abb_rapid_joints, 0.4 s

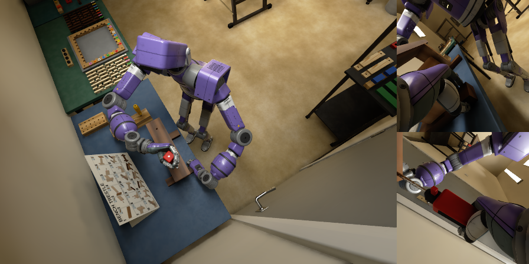R joints 99 12 -70 84 -39 33 30, 491 239 1227, 48 88 -1, -88 48 2, 0, tips 15 40 121, 21 54 120, 4 45 120, -12 49 120. L joints 47 50 -35 79 105 -88 -116, 398 250 821, 9 -28 -96, 50 84 -20, 38, tips 13 -21 124, 19 -73 125, 1 -74 125, -15 -75 122. Torso joints 463. Base. Camera 578 470 2111, -29 -23 -93, -49 87 -6
T_ROB_R: MoveAbsJ [99.3,11.9,-70.0,84.1,-38.6,33.4,29.7], vmax, fine, tool0;
T_ROB_R: g_MoveTo 0.0;
T_ROB_R: Set_thumb [15.5,39.9,120.6];
T_ROB_R: Set_index [20.9,54.0,120.3];
T_ROB_R: Set_middle [4.4,45.4,120.0];
T_ROB_R: Set_ring [-11.6,49.5,120.2];
T_ROB_L: MoveAbsJ [47.3,50.5,-34.6,79.4,105.3,-88.3,-116.4], vmax, fine, tool0;
T_ROB_L: g_MoveTo 37.9;
T_ROB_L: Set_thumb [12.7,-20.6,124.0];
T_ROB_L: Set_index [19.2,-72.9,125.5];
T_ROB_L: Set_middle [1.3,-74.1,125.0];
T_ROB_L: Set_ring [-14.6,-75.2,121.5];
Set_torso [463.5];
Set_base [0.0,0.0,0.0];

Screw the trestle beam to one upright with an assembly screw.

T_ROB_R: MoveAbsJ [98.8,11.9,-70.5,84.0,-39.3,32.3,29.5], vmax, fine, tool0;
T_ROB_R: Set_thumb [20.9,73.6,101.8];
T_ROB_R: Set_index [19.7,35.5,112.6];
T_ROB_R: Set_middle [5.3,36.6,114.9];
T_ROB_R: Set_ring [-11.6,47.0,118.8];
T_ROB_L: MoveAbsJ [47.5,49.7,-35.0,77.7,105.0,-88.4,-117.1], vmax, fine, tool0;
T_ROB_L: g_MoveTo 23.2;
T_ROB_L: Set_thumb [19.6,-70.5,100.1];
T_ROB_L: Set_index [19.8,-40.9,114.5];
T_ROB_L: Set_middle [3.5,-55.0,117.7];
T_ROB_L: Set_ring [-12.9,-67.8,120.3];
Set_base [0.1,0.1,0.0];
